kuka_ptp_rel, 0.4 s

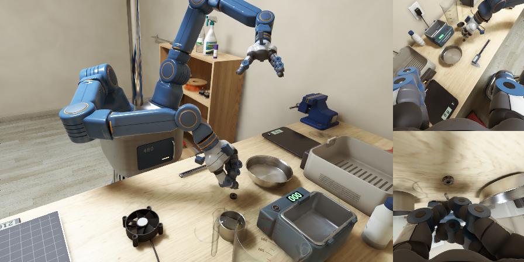R joints 30 86 82 88 68 -58 131, 652 17 68, 56 42 -72, -41 89 20, 0, tips 0 -24 117, 15 -6 111, -15 -19 89. L joints 16 -3 -6 105 31 57 -7, 444 288 303, 53 -52 -67, -78 -62 -14, 115, tips 0 72 116, 15 -71 117, -15 -71 117. Torso joints 151. Camera 1033 -416 495, -72 53 -46, 57 82 6

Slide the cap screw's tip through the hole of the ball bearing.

R: PTP_REL {A1 5.43, A2 6.31, A3 2.69, A4 4.27, A5 -7.95, A6 7.15, A7 10.48}
L: PTP_REL {A1 0.02, A2 0.03, A3 -0.03, A4 -0.01, A5 0.03, A6 0.01, A7 -0.06}
